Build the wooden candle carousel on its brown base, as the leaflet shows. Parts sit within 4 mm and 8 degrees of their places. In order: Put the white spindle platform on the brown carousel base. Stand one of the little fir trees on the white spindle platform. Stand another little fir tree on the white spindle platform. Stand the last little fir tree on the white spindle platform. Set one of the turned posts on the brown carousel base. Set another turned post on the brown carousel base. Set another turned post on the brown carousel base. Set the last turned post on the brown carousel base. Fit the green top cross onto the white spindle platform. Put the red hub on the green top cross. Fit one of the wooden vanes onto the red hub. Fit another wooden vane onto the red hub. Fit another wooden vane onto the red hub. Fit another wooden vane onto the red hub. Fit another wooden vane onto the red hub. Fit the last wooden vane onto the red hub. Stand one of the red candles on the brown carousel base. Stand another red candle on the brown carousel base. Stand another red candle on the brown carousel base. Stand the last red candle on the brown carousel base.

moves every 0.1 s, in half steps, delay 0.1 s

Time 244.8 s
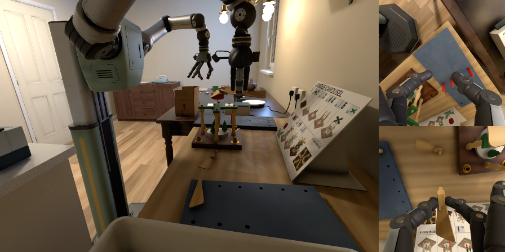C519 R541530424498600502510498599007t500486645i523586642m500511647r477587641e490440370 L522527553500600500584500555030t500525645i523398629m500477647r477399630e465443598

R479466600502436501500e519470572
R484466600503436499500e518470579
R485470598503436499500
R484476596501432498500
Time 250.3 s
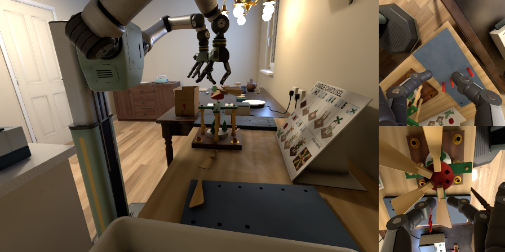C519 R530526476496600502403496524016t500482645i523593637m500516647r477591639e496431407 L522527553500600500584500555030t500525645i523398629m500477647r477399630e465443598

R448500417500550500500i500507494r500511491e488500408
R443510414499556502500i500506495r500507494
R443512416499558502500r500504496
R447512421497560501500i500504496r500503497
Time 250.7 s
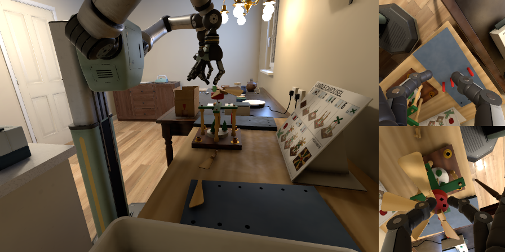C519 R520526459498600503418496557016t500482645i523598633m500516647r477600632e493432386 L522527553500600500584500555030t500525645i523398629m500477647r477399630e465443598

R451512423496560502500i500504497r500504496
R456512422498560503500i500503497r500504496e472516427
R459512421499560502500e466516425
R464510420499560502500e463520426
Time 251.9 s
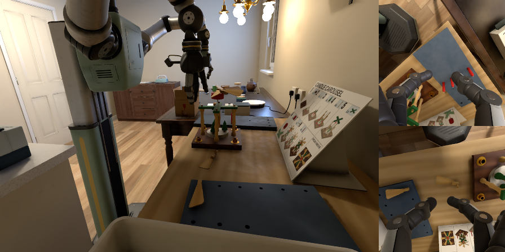C519 R502534407499600503539498592016t500482645i523603629m500516647r477599632e464447341 L522527553500600500584500555030t500525645i523398629m500477647r477399630e465443598

R501516421499558502500
R504524420499560502500
R502534424499558502500
R500548430499558502500e466542475
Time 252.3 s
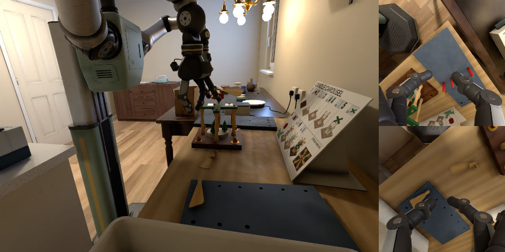C519 R503538389499600503576498565016t500482645i523603629m500516647r477599632e454458332 L522527553500600500584500555030t500525645i523398629m500477647r477399630e465443598

R501558437499558502500
R502570447499558502500
R500580458499558502500
R501590468499560502500
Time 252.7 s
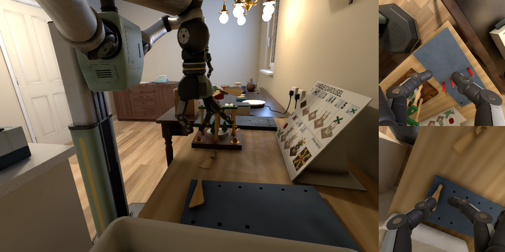C519 R504552376499600503596500526016t500482645i523603629m500516647r477599632e448467328 L522527553500600500584500555030t500525645i523398629m500477647r477399630e465443598

R499594478500556500500
R498584487500548500500e503540495
R497568493500536500500e509540501
R497552498498520499500e509530501
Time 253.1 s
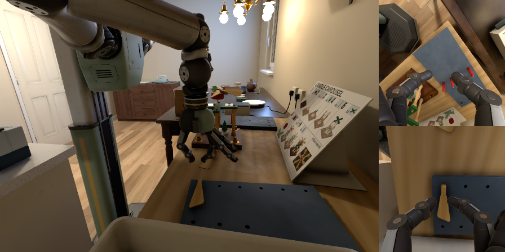C519 R504572372499600504599501487016t500482645i523603629m500516647r477599632e449476327 L522527553500600500584500555030t500525645i523398629m500477647r477399630e465443598

R500532500e507514500
R499514502
R497504501
hold
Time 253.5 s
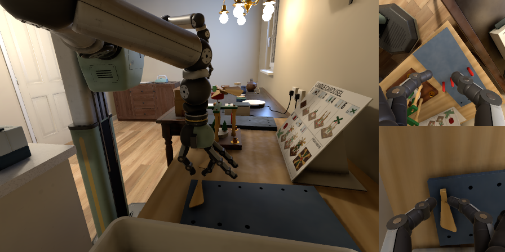C519 R504578372500600503598500482016t500482645i523603629m500516647r477599632e450478327 L522526553500600500584500555030t500525645i523398629m500477647r477399630e465443598

R497498501
hold
hold
R498498503
hold
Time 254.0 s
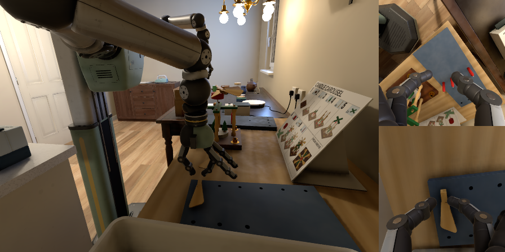C519 R504578372500600504598500482016t500482645i523603629m500516647r477599632e450478327 L522527553500600500584500555030t500525645i523398629m500477647r477399630e465443598

R498498503
hold
hold
hold
R499484495501496498500t500497500m500502500
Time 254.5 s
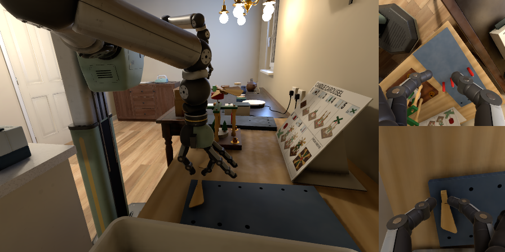C519 R504578373500600503598500482016t500482645i523603629m500516647r477599632e450478327 L522527553500600500584500555030t500525645i523398629m500477647r477399630e465443598

R500474488499494497500
R502486485498494496500m500502500
R502504485498494496500t500499500
R500518488498496499500
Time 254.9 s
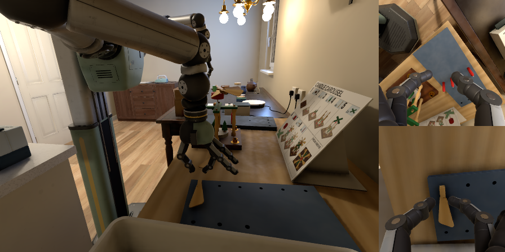C519 R504575370502600503599498486020t500480645i523603629m500518647r477599632e447478327 L522526553500600500584500555030t500525645i523398629m500477647r477399630e465443598

R499522495500498500500
hold
R497502501
hold
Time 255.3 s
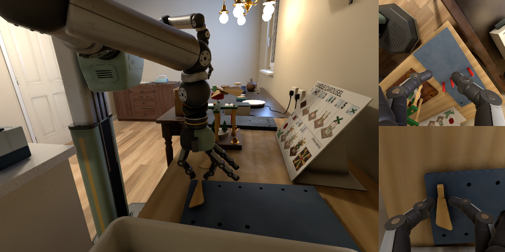C519 R505579369502600503599498488020t500480645i523603629m500518647r477599632e447479327 L522527553500600500584500555030t500525645i523398629m500477647r477399630e465443598

hold
R499516502
R499534502498502499500
R497534501
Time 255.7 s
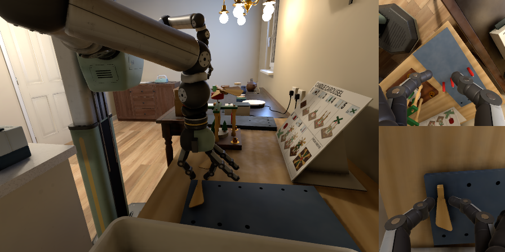C519 R505582369502600503599498487020t500480645i523603629m500518647r477599632e449479327 L522526553500600500584500555030t500525645i523398629m500477647r477399630e465443598

R497524501498500499500
hold
hold
R499500502
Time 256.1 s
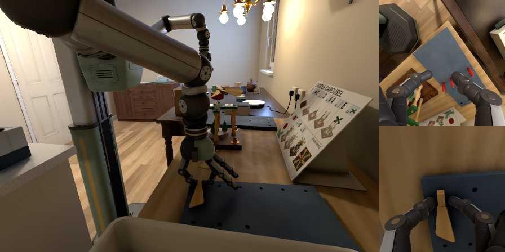C519 R504586369503600502599498487020t500480645i523603629m500518647r477599632e450480327 L522527553500600500584500555030t500525645i523398629m500477647r477399630e465443598

hold
Rt500501500m500498500r500503497
Rt500505500m500495500
R500502500
Rm500495500
